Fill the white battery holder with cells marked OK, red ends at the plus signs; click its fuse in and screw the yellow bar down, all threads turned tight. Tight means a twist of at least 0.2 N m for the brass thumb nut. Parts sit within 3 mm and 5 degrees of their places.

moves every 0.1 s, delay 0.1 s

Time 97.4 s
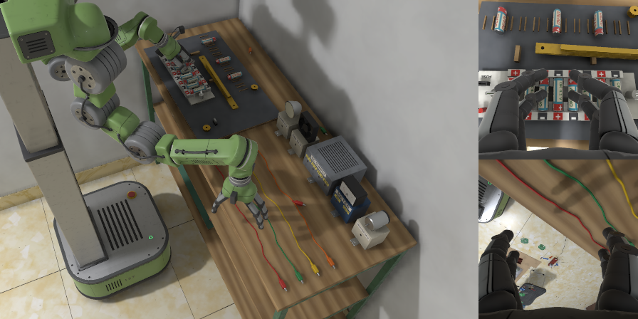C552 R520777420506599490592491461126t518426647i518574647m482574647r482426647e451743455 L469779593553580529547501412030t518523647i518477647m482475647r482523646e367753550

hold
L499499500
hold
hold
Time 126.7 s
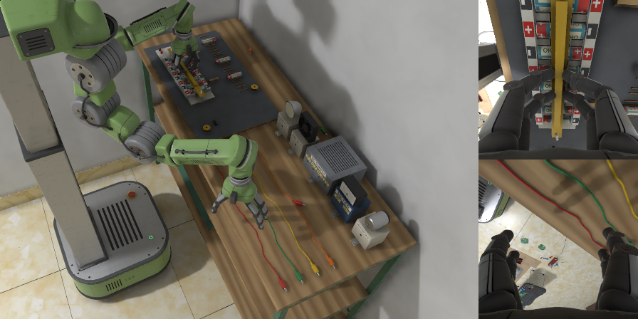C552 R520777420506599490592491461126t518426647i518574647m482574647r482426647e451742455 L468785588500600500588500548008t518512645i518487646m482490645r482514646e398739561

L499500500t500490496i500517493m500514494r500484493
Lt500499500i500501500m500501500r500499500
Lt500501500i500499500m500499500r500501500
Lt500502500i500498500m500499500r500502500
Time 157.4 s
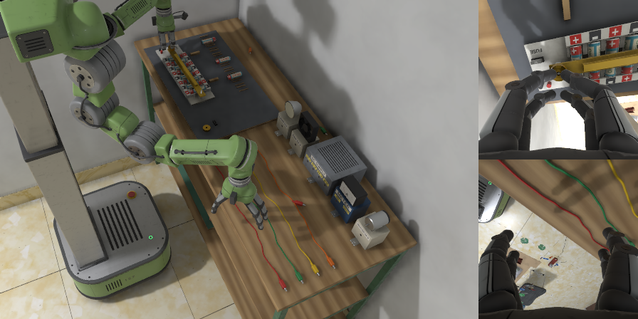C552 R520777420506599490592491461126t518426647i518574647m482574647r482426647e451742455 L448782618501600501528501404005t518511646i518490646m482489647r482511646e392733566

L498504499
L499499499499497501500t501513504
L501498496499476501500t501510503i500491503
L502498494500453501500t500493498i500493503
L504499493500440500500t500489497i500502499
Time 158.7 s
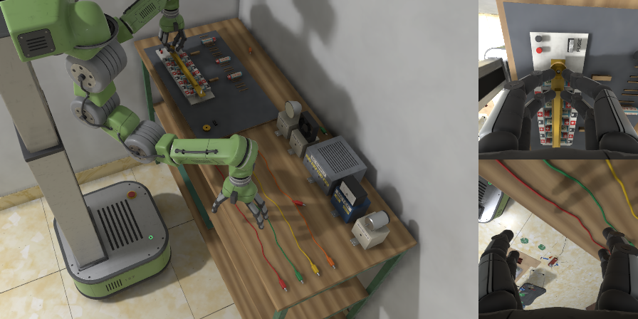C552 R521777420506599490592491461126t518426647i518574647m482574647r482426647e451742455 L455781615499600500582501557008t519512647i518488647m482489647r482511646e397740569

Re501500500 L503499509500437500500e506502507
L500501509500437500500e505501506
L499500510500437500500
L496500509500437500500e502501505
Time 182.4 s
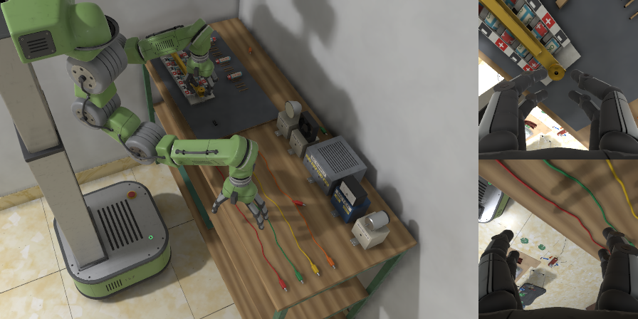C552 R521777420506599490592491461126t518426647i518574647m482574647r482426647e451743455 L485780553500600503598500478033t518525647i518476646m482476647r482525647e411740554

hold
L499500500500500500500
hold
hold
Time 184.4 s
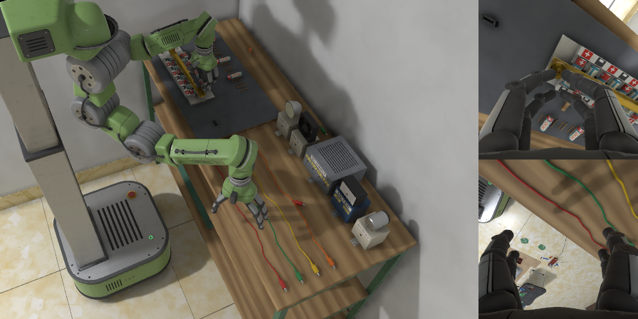C552 R520777420506599490592491461126t518426647i518574647m482574647r482426647e451742455 L488780562500600500412500548006t518511646i518489646m482489647r482511647e414740557

L490499500500441500500e493501499
L490500499500441500500e493503499
L490501497500441500500
L491503496500445500500
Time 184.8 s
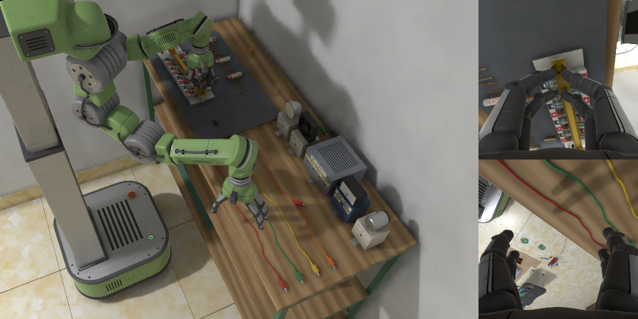C552 R520777420506599490592491461126t518426647i518574647m482574647r482426647e451742455 L484780562500600500406500466006t518511646i518489646m482489647r482511647e411741557

L495506497500464500500
L498509499500490500500
L501509503500523500500
L505509505500548501500i500499501
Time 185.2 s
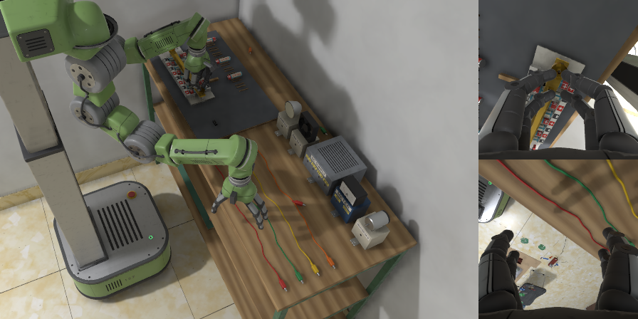C552 R520777420506599490592491461126t518426647i518574647m482574647r482426647e451742455 L482781561501600500435501424006t518511646i518489646m482489647r482511647e409745556

L507509505501561501500t501501501
L508509503501565501500t501500500i500502499m500504498r500496498
L508509501501565501500t500496498i500507497m500509496r500491496
L508509499501565501500t500492497i500512495m500514494r500486494
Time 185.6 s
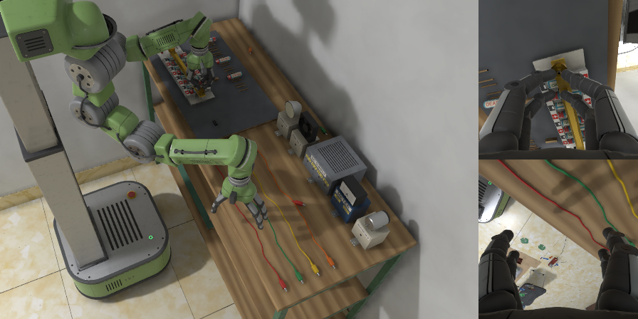C552 R520777420506599490592491461126t518426647i518574647m482574647r482426647e451742455 L485781562501600499401501490006t518511645i518489646m482489646r482511646e411742557

L508508497501565500500t500489496i500517493m500517492r500484492
L508507495501565500500t500486495i500518491m500520490r500481490
L507507493501565500500t500488495i500515492m500518490
L505507491500565499500t500490496i500512493m500516491r500484491
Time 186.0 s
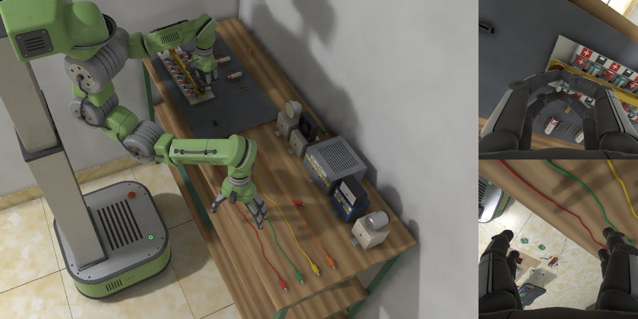C552 R520777420506599490592491461126t518426647i518574647m482574647r482426647e451742455 L488782561500600499423501563000t519508643i518497643m482495644r482506644e414737557

L502507489500565499500t500504503i500491504m500493503r500506503
L499507489500564499500
L497507489500564500500m500494502
L494507490499565500500t500504504r500503501
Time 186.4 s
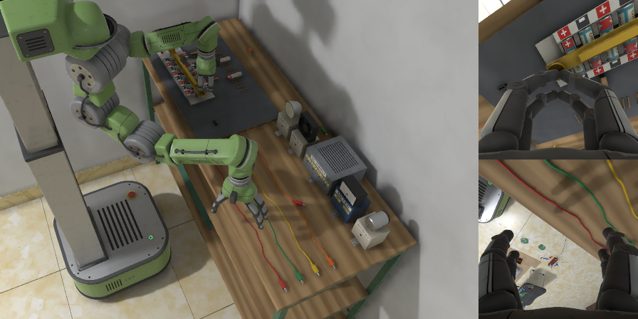C552 R520777420506599490592491461126t518426647i518574647m482574647r482426647e451742455 L490781558500600500512500599000t519508644i518494644m482491646r482508646e414734555

L492508491499566500500t499505504i500493503
L490508493499565500500t499506504i500493503
L488508495499565501500t499507504i500493503
L487508497499563501500t500508504i500493503
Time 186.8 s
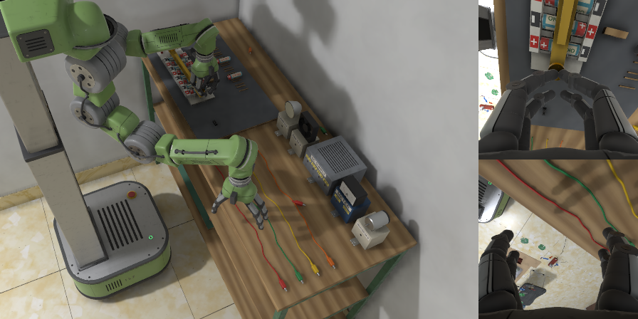C552 R520777420506599490592491461126t518426647i518574647m482574647r482426647e451742455 L489781554500600501585499552000t518507645i518492645m482489646r482511647e412730554

L490509499499542501500t500509504i500492503
L494509500t500509504i500492503
Lt500510504i500492503
Li500491503
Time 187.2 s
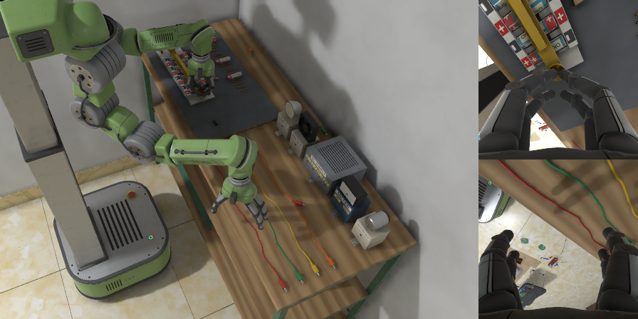C552 R520777420506599490592491461126t518426647i518574647m482574647r482426647e451742455 L486781553501600501600499496001t518508646i518491645m482488646r482511647e409728554

L500500501500500500500t500511504i500491504
Lt500512504
Lt500508503i500492503
Lt500496498i500495502
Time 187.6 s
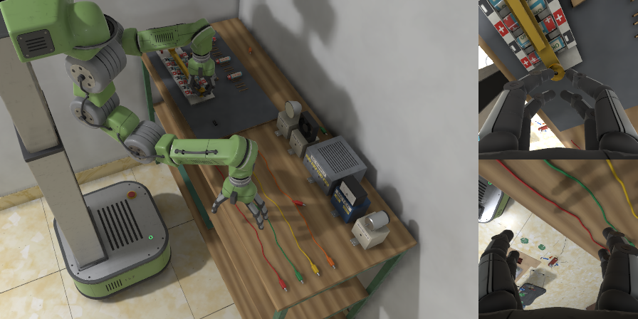C552 R521777420506599490592491461126t518426647i518574647m482574647r482426647e451742455 L486781554501600502600499497017t518519649i518486648m482488646r482511647e409728554

Lt500493497
Lt500493497i500496501
L498499500498501501500i500497501
L499497501498494501500
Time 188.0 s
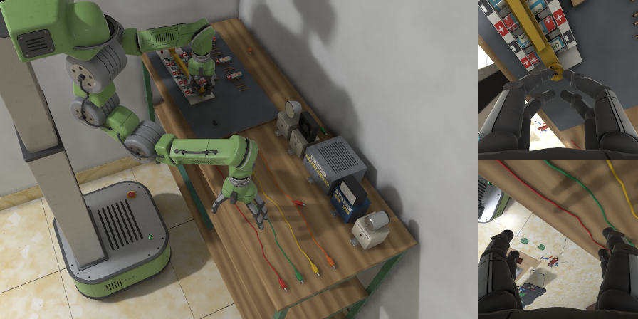C552 R520777420506599490592491461126t518426647i518574647m482574647r482426647e451742455 L486781554501600501600499497010t518512647i518486647m482488646r482511647e409728554

L502497501498473500500i500498501
L505498502499453500500i500503499
L505499503500443500500i500504498
L505499505501441500500i500504498
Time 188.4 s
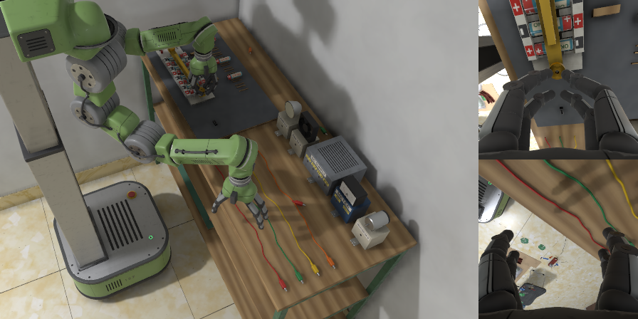C552 R520777420506599490592491461126t518426647i518574647m482574647r482426647e451742455 L487780554500600499595501531012t518512647i518484648m482488646r482511647e411729554

L504500507500441500500i500503499
L502500508500441500500
L500499508500441499500
L499499508500441499500
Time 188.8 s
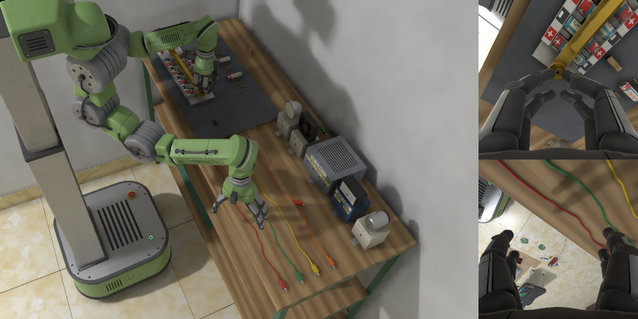C552 R521777420506599490592491461126t518426647i518574647m482574647r482426647e451742455 L490780557500600500531500595007t518512646i518488647m482488646r482511647e414734555

L497500509500441500500
L495500509500441500500
L493499508500441500500
L492500506500442500500
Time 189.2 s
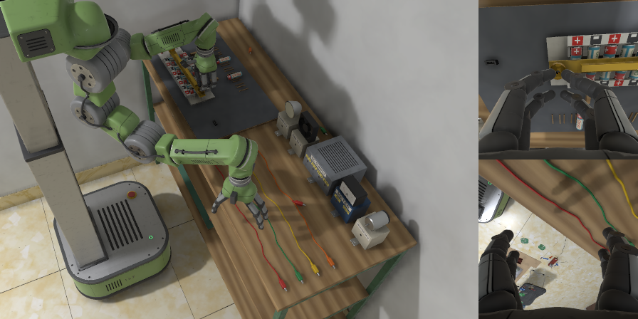C552 R520777420506599490592491461126t518426647i518574647m482574647r482426647e451742455 L489780560501600500450500587007t518512646i518489647m482488646r482511647e414738556

L491500505500442500500e497505501
Re500500500 L490500504500441500500e493499501
L490499503500441500500
L490500501500441500500
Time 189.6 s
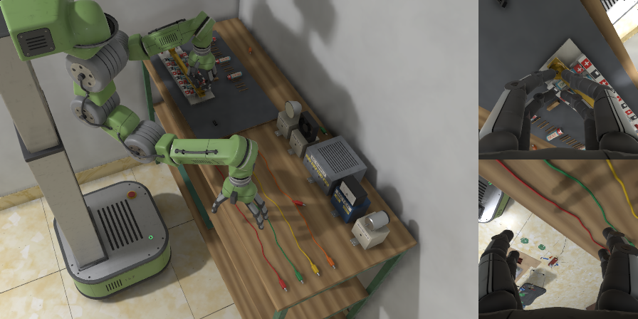C552 R520777420506599490592491461126t518426647i518574647m482574647r482426647e451742455 L486780562500600501402500521007t518512646i518489647m482488646r482511647e412740557

L490501499500441500500
L491503497500448500500
L495507498500469500500
L499509500500496500500
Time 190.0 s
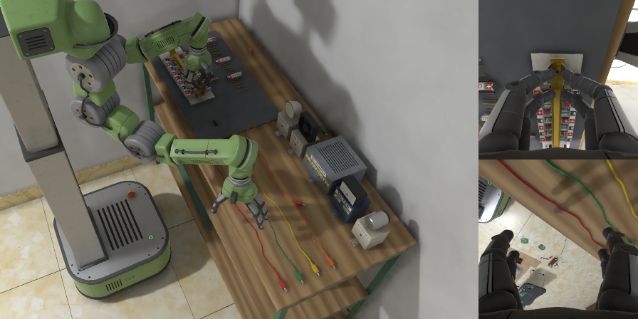C552 R520777420506599490592491461126t518426647i518574647m482574647r482426647e451742455 L482781561500600501415500447007t518512646i518489646m482488646r482511647e410744556

L502508502500529500500
L505507502500552501500i500497502
L507507501500563501500
L507507499500565501500
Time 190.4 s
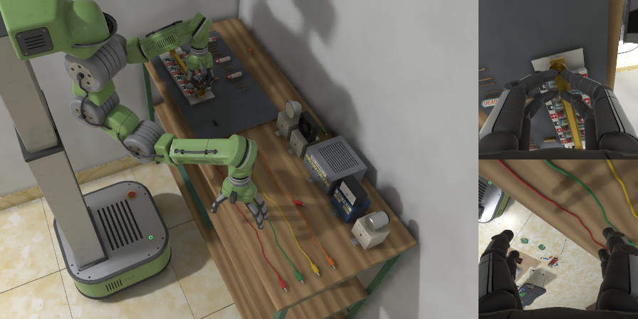C552 R520777420506599490592491461126t518426647i518574647m482574647r482426647e451742455 L484781562501600501403501477005t518511646i518490645m482488646r482511647e411745557

L506507496501565501500i500497503
L505507494501566501500t501500501i500496503
L504507492501565501500
L502508491501565501500i500495503
